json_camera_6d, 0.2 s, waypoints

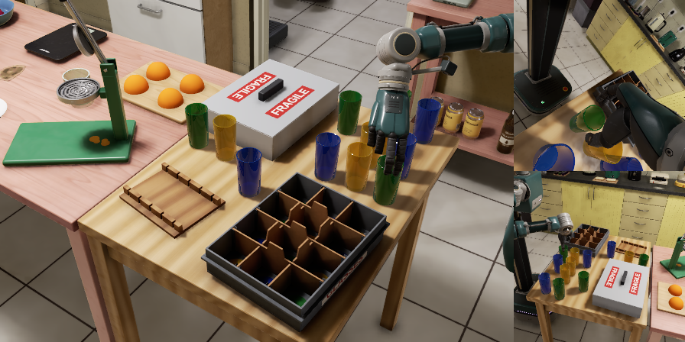R 277 -28 1167, 0 77 63, -17 62 -76, 66, tips 15 6 124, 24 87 126, 6 87 125, -10 40 66, -21 39 60. Camera 832, 0 -77 -63
{"arm": {"position": [0.277, -0.028, 1.167], "rotation": [0.985, 0.106, -0.135, -0.172, 0.623, -0.763], "gripper": 0.066, "thumb": [0.015, 0.006, 0.124], "index": [0.024, 0.087, 0.126], "middle": [0.006, 0.087, 0.125], "ring": [-0.010, 0.040, 0.066], "little": [-0.021, 0.039, 0.060]}}

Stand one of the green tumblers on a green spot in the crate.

{"arm": {"position": [0.276, -0.015, 1.178], "rotation": [0.985, 0.108, -0.135, -0.173, 0.623, -0.763], "gripper": 0.065, "thumb": [0.015, 0.006, 0.124], "index": [0.023, 0.087, 0.126], "middle": [0.006, 0.087, 0.125], "ring": [-0.010, 0.040, 0.065], "little": [-0.021, 0.039, 0.060]}}
